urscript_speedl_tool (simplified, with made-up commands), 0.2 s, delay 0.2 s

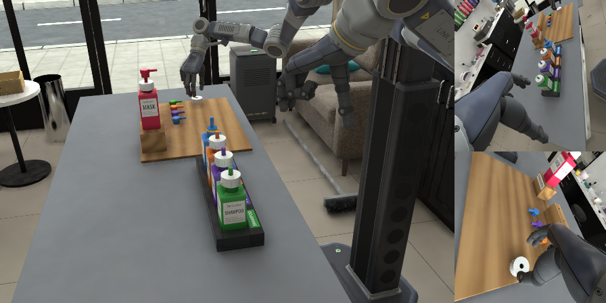R -135 562 1578, 0 100 -1, -40 -1 -92, 61, tips 15 9 124, 24 84 125, 7 85 125, -10 40 66, -22 39 59. L 135 276 655, 0 100 0, 70 0 -72, 96, tips 15 12 123, 23 -106 124, 6 -106 125, -10 -40 66, -21 -39 60. Base. Camera 627, -2 46 89, 100 3 0

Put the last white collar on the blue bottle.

right: speedl(in_tool([-0.005, -0.013, 0.013, 0.00, 0.00, 0.00]), a=5)
right: rq_move(94)
right: set_thumb([0.000, 0.000, 0.000])
right: set_index([0.000, 0.000, 0.000])
right: set_middle([0.000, 0.000, 0.000])
right: set_ring([0.000, 0.000, 0.000])
right: set_little([0.000, 0.000, 0.000])
left: speedl(in_tool([0.000, 0.000, 0.000, 0.00, 0.00, 0.00]), a=5)
left: rq_move(0)
left: set_thumb([0.000, 0.000, 0.000])
left: set_index([0.000, 0.000, 0.000])
left: set_middle([0.000, 0.000, 0.000])
left: set_ring([0.000, 0.000, 0.000])
left: set_little([0.000, 0.000, 0.000])
set_base([0.000, 0.000, 0.00])
